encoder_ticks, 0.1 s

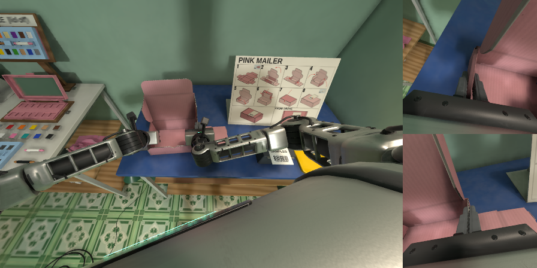R joints 41 31 -91 103 -25 -87 104, 475 -134 836, 89 -21 -40, -23 -97 0, 2. L joints 55 33 -91 99 17 -58 74, 501 75 817, 63 -16 -76, -24 -97 1, 12. Torso joints 450. Base. Head -19 55. Camera 107 -23 1312, 54 -19 -82, -33 -95 0
2515,2400,1012,3224,1768,1063,3227,2,2676,2418,1014,3179,2242,1385,2887,12,450,0,0,2048,1831,2674

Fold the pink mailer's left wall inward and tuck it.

2512,2397,1007,3213,1762,1069,3231,0,2666,2423,1017,3183,2205,1386,2904,7,449,0,0,2048,1832,2673
